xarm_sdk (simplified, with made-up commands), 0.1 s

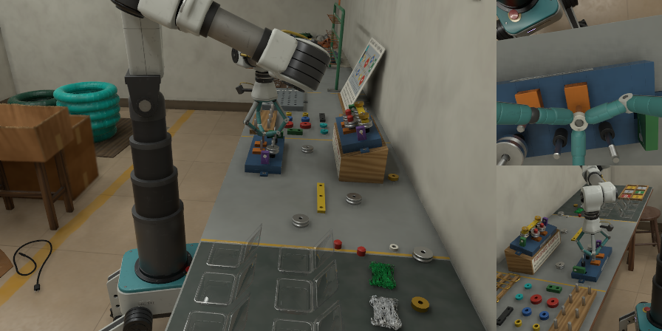R 361 79 42, 0 0 -100, 82 57 0, 13, tips 0 -13 166, 11 7 167, -11 6 167. Base. Camera 102 -1157 544, 15 89 -42, 99 -16 0
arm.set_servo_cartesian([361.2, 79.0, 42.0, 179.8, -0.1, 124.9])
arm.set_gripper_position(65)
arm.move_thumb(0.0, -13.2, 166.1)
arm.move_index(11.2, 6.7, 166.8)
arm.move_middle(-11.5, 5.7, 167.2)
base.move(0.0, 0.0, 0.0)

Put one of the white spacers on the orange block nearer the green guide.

arm.set_servo_cartesian([361.2, 79.3, 20.2, 179.8, -0.1, 124.9])
arm.set_gripper_position(1)
arm.move_thumb(0.0, -9.7, 164.5)
arm.move_index(7.2, 4.1, 165.0)
arm.move_middle(-8.0, 3.3, 165.2)
base.move(0.1, -0.1, 0.0)
